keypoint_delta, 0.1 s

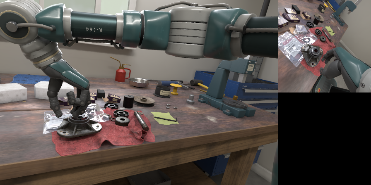R -154 192 427, -5 100 -2, 77 5 64, 22, tips 15 29 123, 24 67 125, 6 66 124, -10 41 65, -21 39 59. Camera 1147, 4 26 96, 99 -15 0

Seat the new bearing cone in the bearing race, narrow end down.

R501533483497498503489500485t501508498i499494499m500495499r500500499l501500500
